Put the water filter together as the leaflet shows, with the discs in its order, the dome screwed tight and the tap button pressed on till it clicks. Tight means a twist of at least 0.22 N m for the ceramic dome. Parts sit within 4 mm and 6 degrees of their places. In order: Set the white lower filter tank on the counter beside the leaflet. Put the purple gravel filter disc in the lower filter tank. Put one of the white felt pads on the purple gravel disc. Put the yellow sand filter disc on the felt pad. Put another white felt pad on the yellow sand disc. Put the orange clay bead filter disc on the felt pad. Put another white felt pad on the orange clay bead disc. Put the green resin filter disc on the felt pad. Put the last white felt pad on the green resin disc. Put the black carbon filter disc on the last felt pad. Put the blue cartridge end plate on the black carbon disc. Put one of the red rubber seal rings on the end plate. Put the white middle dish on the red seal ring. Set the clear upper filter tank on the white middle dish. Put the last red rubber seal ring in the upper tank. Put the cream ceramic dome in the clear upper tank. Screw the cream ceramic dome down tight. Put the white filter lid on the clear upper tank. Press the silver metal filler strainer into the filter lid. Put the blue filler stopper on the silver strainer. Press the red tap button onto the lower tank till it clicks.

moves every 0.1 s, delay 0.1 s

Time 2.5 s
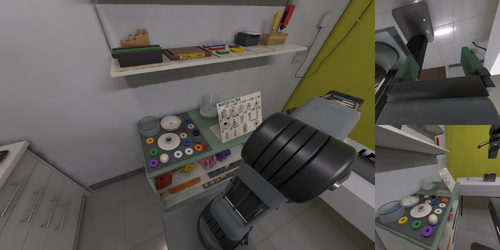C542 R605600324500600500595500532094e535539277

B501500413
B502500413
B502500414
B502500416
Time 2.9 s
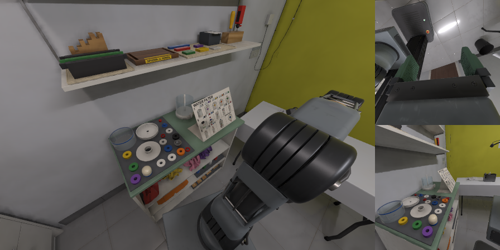C542 R605600324500600500595500532094e535539277

B501500418
B501500422
B501500426
B502500431
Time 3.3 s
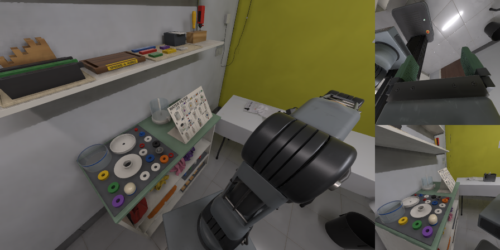C542 R605600324500600500595500532094e535539277

B502500437
B501500444
B501500452
B501500460
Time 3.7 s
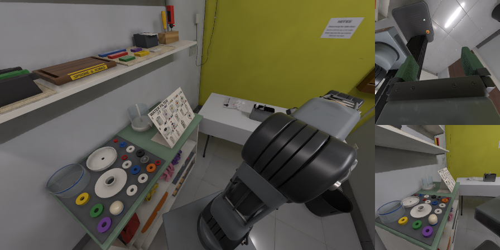C542 R605600324500600500595500532094e536539277

B501500468
B500500477
R500500500 B500500485
R499500501
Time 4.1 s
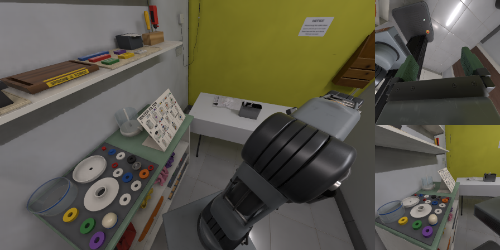C542 R605600324500600500595500532094e536539277

B502500505
B506500517
B510500529
B514500539
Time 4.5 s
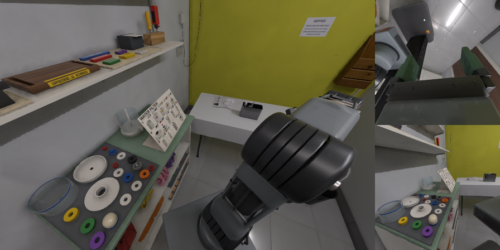C542 R605600324500600500595500532094e536539276

R499500501 B517501549
B520501559
B523501567
B526502572
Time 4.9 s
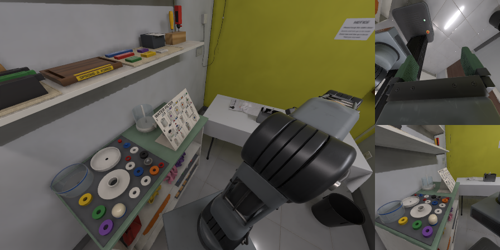C542 R604600324500600500595500532094e537539276

B528502577
B529502580
B529502581
B529502583
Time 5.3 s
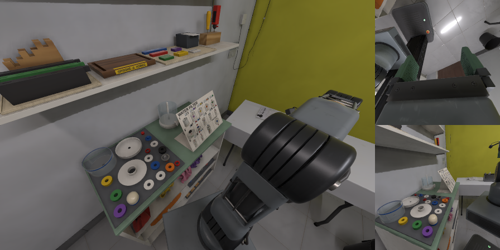C542 R604600324500600500595500532094e537539275

B529502581
B528502578
B526502573
B524502566
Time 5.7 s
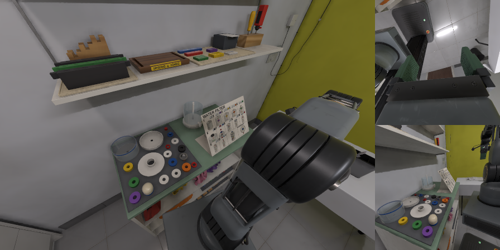C542 R604600324500600500595500532094e537539275

B521501557
B518501548
B514501539
B510501529
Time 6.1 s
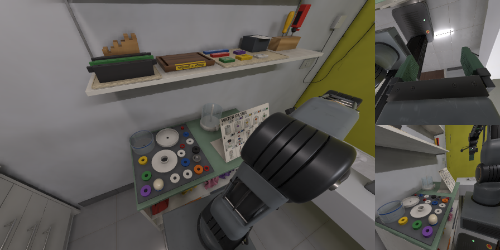C542 R604600324500600500595500532094e536539276

B506500516
R501500499
R501500499
hold
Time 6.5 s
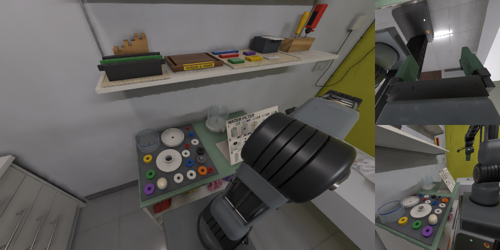C542 R604600324500600500595500532094e536539277

hold
hold
R499493502500500500460
R498487505500500500460
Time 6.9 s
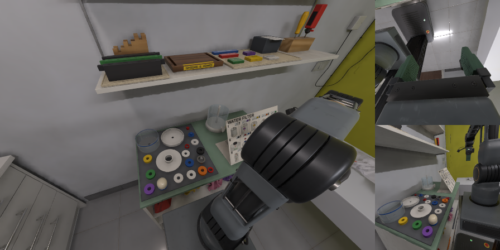C542 R605599324500600500595500532094e536539277

R494490517501501500460
R489499531503501501460
R484507544504501501461
R482511551505502501500
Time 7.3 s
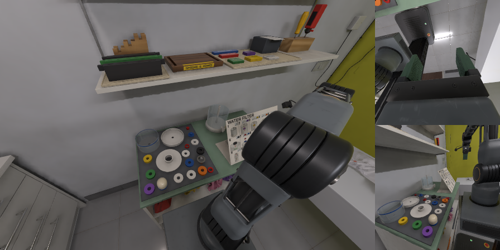C542 R601597333499600503595500531070e537539278

R480512555506502501500
R480513556506503502500
R480513556507503502500
R481514555507503502500
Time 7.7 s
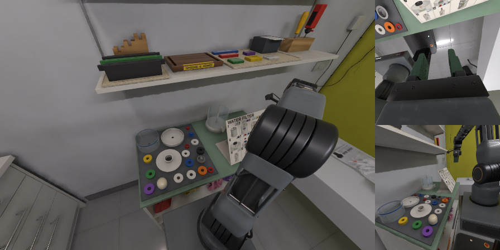C542 R593602356498599510596500528044e541540285

R481513555508503502500
R481513556508503502500
R480513556509503502500
R480514555509503502500
